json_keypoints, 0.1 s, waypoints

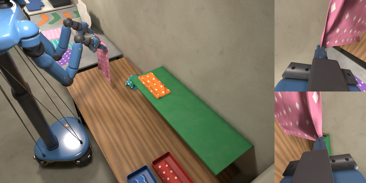R 557 -112 497, 81 0 -59, 59 0 81, 3. L 557 116 522, 82 0 -57, -57 0 -82, 2. Base. Camera 82 -1344 1348, 38 59 -72, 85 -52 2
{"right": {"points": [459.8, -112.7, 568.4, 549.9, -112.2, 488.3, 563.3, -112.1, 506.6]}, "left": {"points": [458.4, 115.9, 590.9, 550.3, 116.2, 513.0, 562.9, 116.1, 530.9]}, "base": [0.0, 0.0, 0.000]}

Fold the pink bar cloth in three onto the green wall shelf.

{"right": {"points": [459.5, -112.8, 568.1, 549.1, -112.3, 487.3, 563.6, -112.2, 507.1]}, "left": {"points": [457.7, 115.9, 590.8, 550.0, 116.2, 513.5, 561.7, 116.1, 530.2]}, "base": [0.0, 0.2, 0.000]}
